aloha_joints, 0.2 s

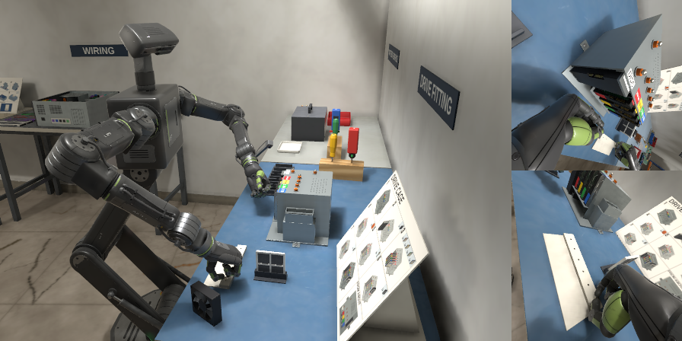R joints 47 100 -87 108 123 -18 -54, 323 -449 16, 0 0 -100, 87 50 0, 0, tips 17 35 106, 19 54 108, 7 44 67, -10 40 60, -21 40 54. L joints 63 40 -98 114 -147 17 -6, 407 -63 111, -1 -100 4, -53 4 85, 0, tips 15 -44 124, 21 -54 126, 4 -51 125, -13 -51 121, -28 -53 109. Torso joints 420. Base. Camera 457 -1319 676, -5 93 -37, 100 4 -3
[1.106, 0.705, -1.704, 1.983, -2.569, 0.292, -0.109, 0.00, 0.015, -0.044, 0.124, 0.021, -0.054, 0.126, 0.004, -0.051, 0.125, -0.013, -0.051, 0.121, -0.028, -0.053, 0.109, 0.821, 1.737, -1.526, 1.878, 2.149, -0.322, -0.939, 0.00, 0.017, 0.035, 0.106, 0.019, 0.054, 0.108, 0.007, 0.044, 0.067, -0.010, 0.040, 0.060, -0.021, 0.040, 0.054, 0.420, 0.000, 0.000, 0.000]

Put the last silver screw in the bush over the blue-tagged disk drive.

[1.106, 0.706, -1.704, 1.983, -2.569, 0.292, -0.109, 0.00, 0.015, -0.048, 0.123, 0.021, -0.051, 0.125, 0.004, -0.050, 0.125, -0.013, -0.051, 0.121, -0.028, -0.053, 0.109, 0.817, 1.757, -1.495, 1.897, 2.122, -0.343, -0.900, 0.00, 0.018, 0.038, 0.104, 0.019, 0.050, 0.106, 0.007, 0.043, 0.065, -0.010, 0.041, 0.058, -0.021, 0.041, 0.052, 0.420, 0.000, 0.000, 0.000]
